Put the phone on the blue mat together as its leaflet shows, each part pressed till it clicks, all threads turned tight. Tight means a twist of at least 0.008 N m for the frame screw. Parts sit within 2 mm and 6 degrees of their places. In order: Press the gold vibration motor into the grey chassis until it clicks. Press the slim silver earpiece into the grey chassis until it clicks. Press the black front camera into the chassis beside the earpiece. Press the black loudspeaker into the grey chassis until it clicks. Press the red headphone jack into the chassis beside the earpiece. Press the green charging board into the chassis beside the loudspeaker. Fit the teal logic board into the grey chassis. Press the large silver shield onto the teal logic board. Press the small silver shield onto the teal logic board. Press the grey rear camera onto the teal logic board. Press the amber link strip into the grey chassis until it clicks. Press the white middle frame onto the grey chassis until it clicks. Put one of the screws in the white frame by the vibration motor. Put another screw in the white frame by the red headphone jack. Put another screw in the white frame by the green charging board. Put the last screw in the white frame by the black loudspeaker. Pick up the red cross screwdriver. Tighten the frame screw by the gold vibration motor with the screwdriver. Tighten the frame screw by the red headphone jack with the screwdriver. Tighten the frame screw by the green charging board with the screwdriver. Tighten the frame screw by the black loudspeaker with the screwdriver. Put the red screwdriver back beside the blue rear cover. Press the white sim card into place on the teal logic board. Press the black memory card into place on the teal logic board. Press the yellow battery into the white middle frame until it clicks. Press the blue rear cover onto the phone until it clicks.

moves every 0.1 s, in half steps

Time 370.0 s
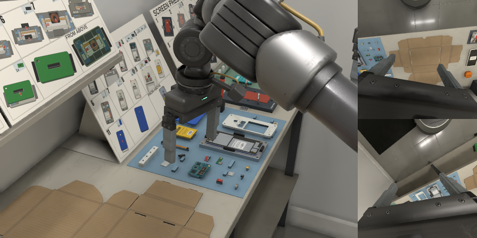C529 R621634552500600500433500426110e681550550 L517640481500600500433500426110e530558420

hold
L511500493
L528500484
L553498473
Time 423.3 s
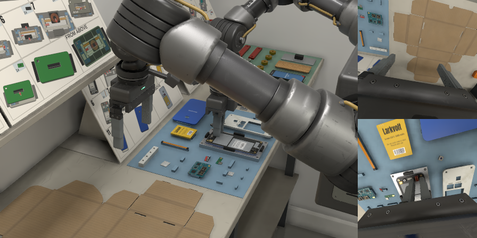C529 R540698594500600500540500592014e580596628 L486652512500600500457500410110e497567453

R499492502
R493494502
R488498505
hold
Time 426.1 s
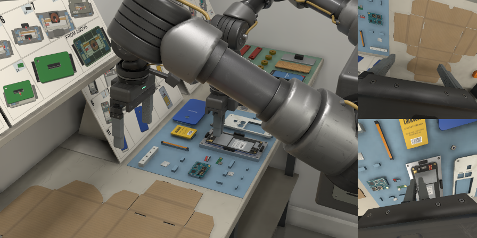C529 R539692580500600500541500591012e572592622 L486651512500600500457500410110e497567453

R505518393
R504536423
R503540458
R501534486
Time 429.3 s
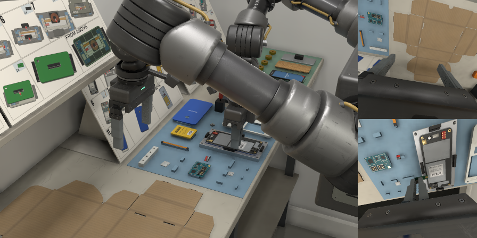C529 R553692570500600500540500592008e569592618 L486651512500600500457500410110e497567453

R595506557
R580514545500498500500e556510548
R547522525
R518524510
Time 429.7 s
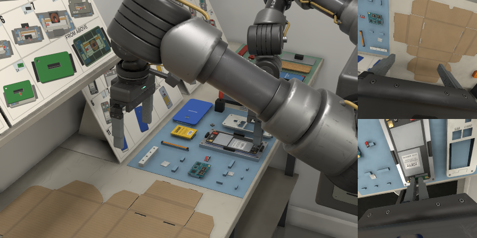C529 R566695578500600500539500592008e580594629 L486651512500600500457500410110e497567453

R503518503
hold
hold
hold
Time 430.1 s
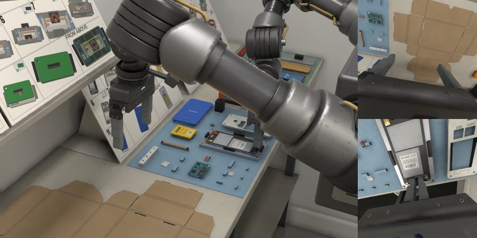C529 R566697579500600500539500592008e580597629 L486652512500600500457500410110e497567453

R501500498
R500502497
hold
R500502500
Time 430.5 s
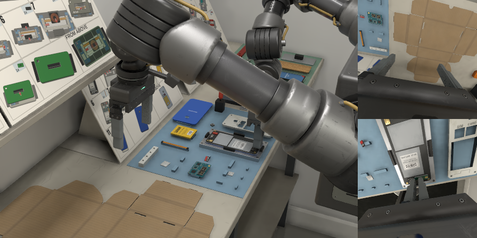C529 R566697578500600500539500592008e580597629 L486652512500600500457500410110e497567453

R500502500
R500502500500500500510
R500500500500500500507
hold
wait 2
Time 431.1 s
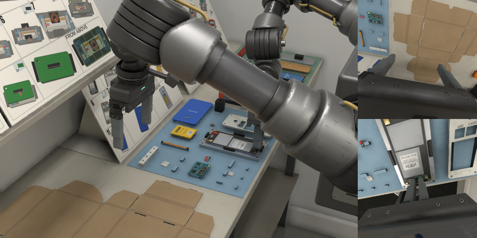C529 R566697578500600500539500592008e580597629 L486652512500600500457500410110e497567453

hold
hold
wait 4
R500498503
R501498514
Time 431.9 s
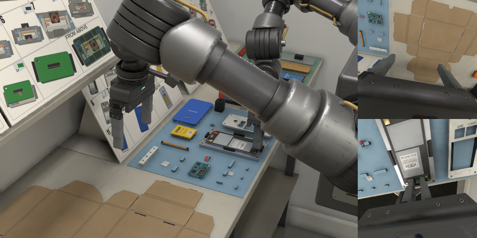C529 R566697578500600500539500592015e580597629 L486652512500600500457500410110e497567453

R501498527500502500500
R501500521
R500500510
hold
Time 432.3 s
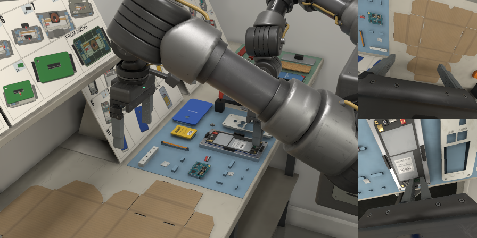C529 R566697582500600500540500592015e584597632 L486651512500600500457500410110e497567453

R500500500500500500485
hold
hold
hold
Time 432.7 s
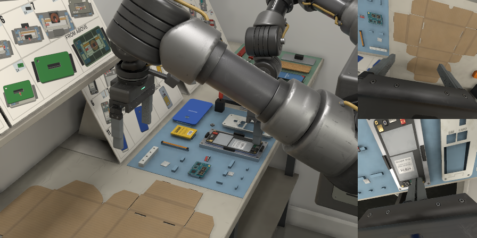C529 R566697582500600500540500592000e584597632 L486652512500600500457500410110e497567453

hold
R498504499
R498508499
R500510500
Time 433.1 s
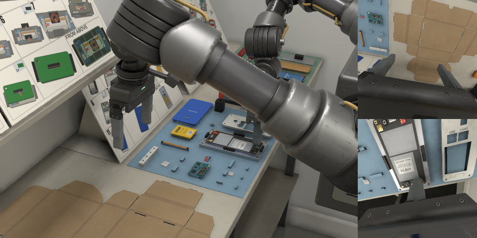C529 R566698582500600500540500592000e584598632 L486652512500600500457500410110e497567453

R502510501
R502512501
R502514501
hold
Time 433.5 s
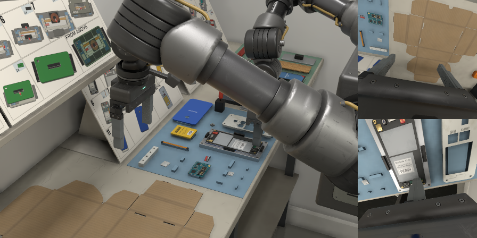C529 R566698582499600500540500592000e584599632 L486651512500600500457500410110e497567453

hold
hold
hold
R502492501
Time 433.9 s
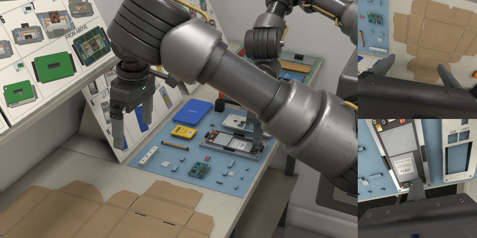C529 R566698582499600501540500592000e584599632 L486651512500600500457500410110e497567453

R497472497498500499510
R464464471
R432468441500500500522e430464440
R407480418
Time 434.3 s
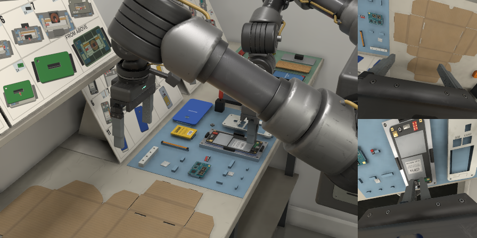C529 R560693577500600500540500592020e578593626 L487651513500600500457500410110e497567453

R395492411500500500514
R395500411
R398502416500500500508
R410508424e436510414
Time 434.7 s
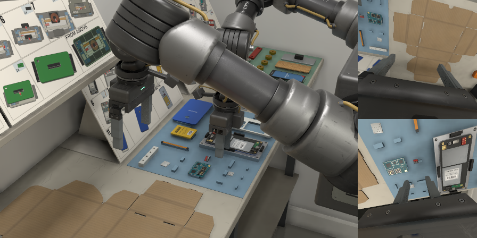C529 R538692559501600500540500592043e560593607 L486652512500600500457500410110e497567453

R426520436e448518424
R455528460e468524453
R481530485e485524480
R499522502
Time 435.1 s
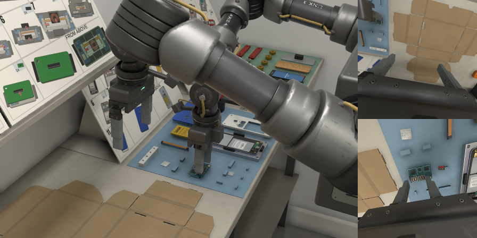C529 R528697549501600500540499592043e552597596 L486652512500600500457500410110e497567453

hold
hold
hold
hold
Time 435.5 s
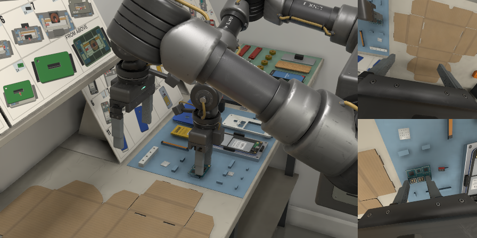C529 R528698550500600500540500592043e552598597 L486651512500600500457500410110e497567453

hold
hold
hold
R500504500
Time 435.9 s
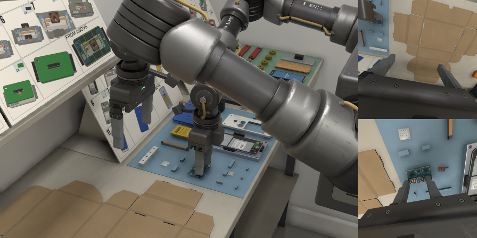C529 R528698550500600500540500592043e552598597 L486651512500600500457500410110e497567453

R500508500
R500510500
R500508500
hold
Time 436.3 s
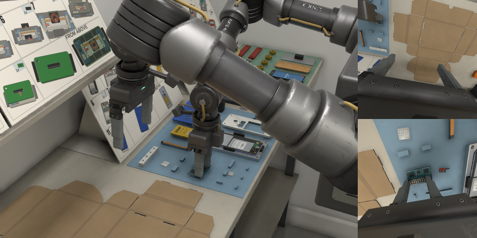C529 R528700550500600500540500592043e552599597 L486652512500600500457500410110e497567453

R500502500
hold
R500500500500500500460
R500500500500500500460
R500500500500500500460
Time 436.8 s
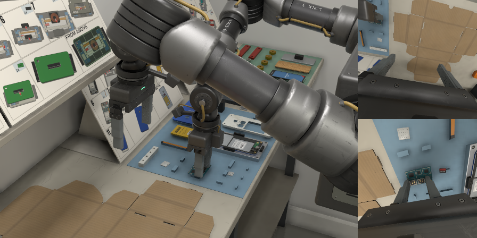C529 R528700550500600500540500592037e552600597 L486652512500600500457500410110e497567453

R501500498500500500490
R501500498500500500490
R500500500500500500490
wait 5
R500484500
R503470505
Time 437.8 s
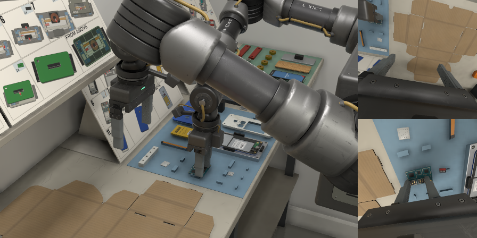C529 R528699550500600500540500592037e552599597 L486652512500600500457500410110e497567453

R514460527
R528462554
R542474581
R549490597e564484583
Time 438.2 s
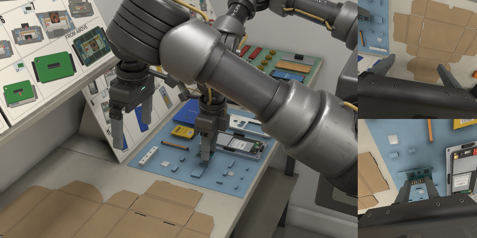C529 R533692560500600500540500592037e559593607 L486652512500600500457500410110e497567453

R551500604e571490584
R548502602e575492579
R543506587
R535514568
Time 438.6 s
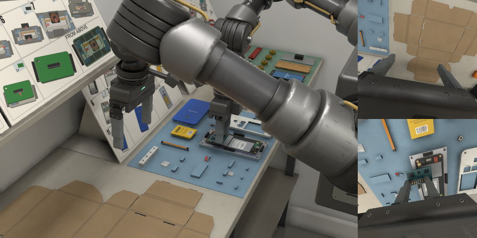C529 R543692580500600500540500592037e574592623 L486652512500600500457500410110e497567453

R519520539
R507522516
R500514503
hold
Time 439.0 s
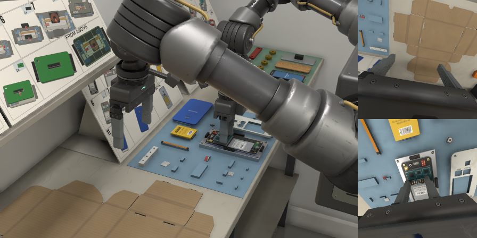C529 R545696586500600500540500592037e577595626 L486652512500600500457500410110e497567453

hold
hold
hold
hold
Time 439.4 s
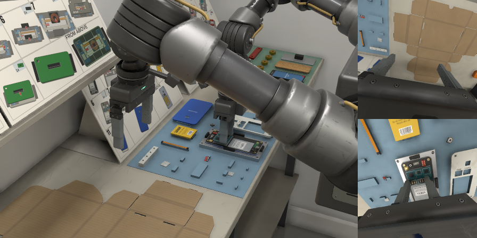C529 R545696586500600500540500592037e577595626 L486652512500600500457500410110e497567453

hold
R501504498
R501510498
R500510500
R500508500
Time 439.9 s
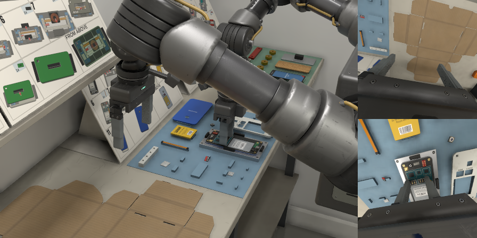C529 R545698585500600500540500592037e577596626 L486651512500600500457500410110e497567453

R500506500
R503508500
R502512501
R502514501
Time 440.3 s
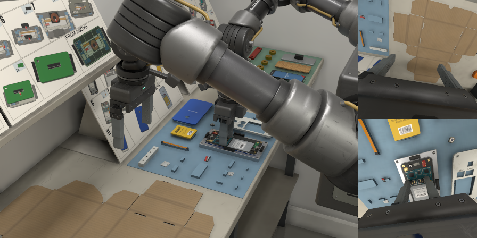C529 R545698585499600501540500592037e577597626 L486651512500600500457500410110e497567453

R502514501
hold
hold
R502506501
R500502500500500500510
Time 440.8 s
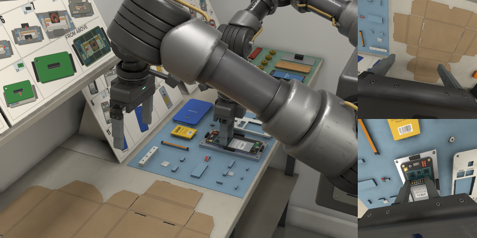C529 R545698586500600500540500592037e577597626 L486652512500600500457500410110e497567453

R501500498500500500506
hold
hold
hold
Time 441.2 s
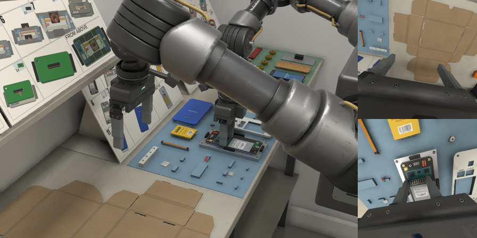C529 R545698585500600501540499592043e577597626 L486651512500600500457500410110e497567453

hold
hold
R498480499
R491462495500502500495
R455464473500504500500
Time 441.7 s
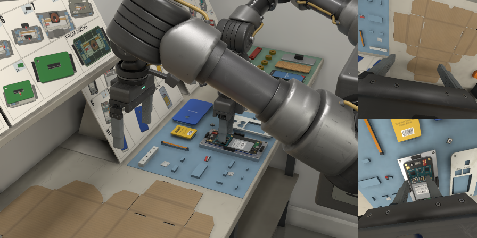C529 R544693585500600501541500591043e577594626 L486651512500600500457500410110e497567453

R415478449500508500491e434484435
R392492432500510500500
R383498428500510500496
R385502429500510500500
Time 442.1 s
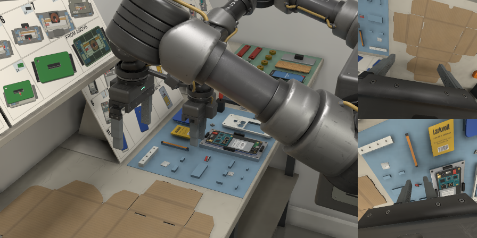C529 R522692571500600500547500588030e562593611 L486652512500600500457500410110e497567453

R390502433500510500500
R408518442499508502500
R429534457499506502500
R461542478
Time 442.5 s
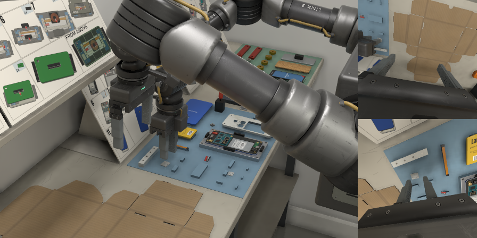C529 R504696560501600500552500586030e550599593 L486652512500600500457500410110e497567453

R485536493500502503497
R500522503
R503508503
hold
